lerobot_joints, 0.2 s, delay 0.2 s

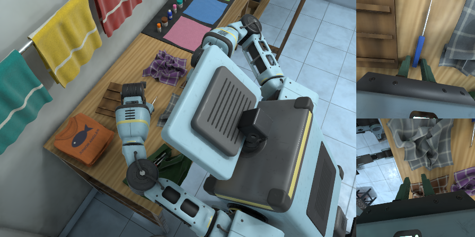R joints 142 50 -76 127 114 -104 -6, 393 -202 911, 0 0 -100, 100 -6 0, 30. L joints 134 -2 -90 60 98 -90 -29, 595 -57 816, 0 -6 -100, -100 2 0, 28. Torso joints 231. Base. Camera 217 372 1811, 21 -43 -88, -91 -41 -2
{"right_j1.pos": 142.2, "right_j2.pos": 50.2, "right_j3.pos": -76.0, "right_j4.pos": 127.3, "right_j5.pos": 113.6, "right_j6.pos": -103.9, "right_j7.pos": -5.7, "right_grip.pos": 27, "left_j1.pos": 134.2, "left_j2.pos": -2.0, "left_j3.pos": -90.4, "left_j4.pos": 59.7, "left_j5.pos": 97.7, "left_j6.pos": -90.0, "left_j7.pos": -29.3, "left_grip.pos": 25, "t1.pos": 231.0, "forward.pos": 0.0, "left.pos": 0.0, "turn_left.pos": 0.0}

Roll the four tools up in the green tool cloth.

{"right_j1.pos": 142.2, "right_j2.pos": 50.2, "right_j3.pos": -76.0, "right_j4.pos": 127.3, "right_j5.pos": 113.6, "right_j6.pos": -103.9, "right_j7.pos": -5.7, "right_grip.pos": 25, "left_j1.pos": 135.3, "left_j2.pos": -2.2, "left_j3.pos": -89.5, "left_j4.pos": 59.1, "left_j5.pos": 98.2, "left_j6.pos": -91.3, "left_j7.pos": -29.6, "left_grip.pos": 25, "t1.pos": 231.0, "forward.pos": -0.1, "left.pos": 0.1, "turn_left.pos": 0.0}
